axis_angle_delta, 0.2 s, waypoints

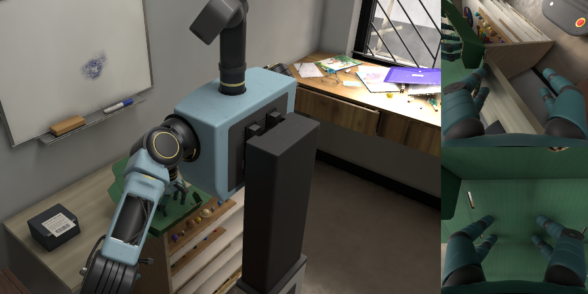R 357 -30 867, 4 0 -100, 2 100 0, 67, tips 18 -41 131, 19 42 131, -19 39 131, -19 -39 131. L 262 217 867, 38 -57 -73, -40 61 -68, 90, tips 19 53 131, 19 -53 131, -19 -53 131, -19 53 132. Base. Camera -526 713 1865, 55 -63 -55, -76 -65 0

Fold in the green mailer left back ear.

right position: 0.0 -0.2 -0.7; rotation: 0.41 -0.89 0.20 0.6; gripper: 6.3; thumb: 0.0 0.1 0.1; index: 0.0 -0.3 0.1; middle: 0.0 -0.1 0.0; ring: 0.0 0.0 0.0
left position: 0.2 -0.1 0.2; rotation: 0.14 0.12 -0.98 2.0; gripper: 8.9; thumb: 0.0 -0.3 0.0; index: 0.0 0.4 0.0; middle: 0.0 0.4 0.0; ring: 0.0 -0.3 0.0
base: 0.0 0.0 0.0
